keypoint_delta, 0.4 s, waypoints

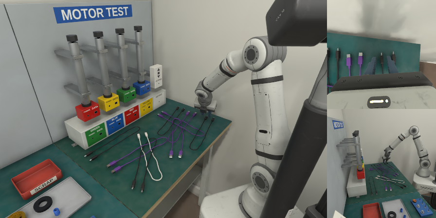R 242 578 969, 22 87 45, 90 0 -45, 30. Base. Camera 616, 0 49 87, 100 0 0

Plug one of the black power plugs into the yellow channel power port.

R500521501503499502502499501 B501500500
